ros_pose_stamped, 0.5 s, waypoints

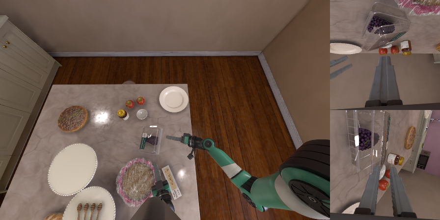R 278 -127 175, 78 41 -48, 40 27 88, 18. L 229 47 203, 73 -37 -58, 46 89 0, 0. Base. Camera 237 -42 898, 24 -27 -93, -75 -66 0
right_pose: {position: {x: 0.2782, y: -0.1270, z: 0.1753}, orientation: {x: 0.427, y: 0.747, z: 0.429, w: 0.275}}
right_gripper: {position: 0.0179}
left_pose: {position: {x: 0.2295, y: 0.0474, z: 0.2035}, orientation: {x: 0.209, y: 0.863, z: -0.108, w: 0.447}}
left_gripper: {position: 0.0000}
base: {forward: 0.0000, left: 0.0000, turn_left: 0.000}

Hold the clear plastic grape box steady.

right_pose: {position: {x: 0.2781, y: -0.1267, z: 0.0734}, orientation: {x: 0.427, y: 0.747, z: 0.429, w: 0.275}}
left_pose: {position: {x: 0.2299, y: 0.0472, z: 0.1018}, orientation: {x: 0.209, y: 0.863, z: -0.108, w: 0.447}}
left_gripper: {position: 0.0003}
base: {forward: 0.0000, left: -0.0003, turn_left: 0.000}
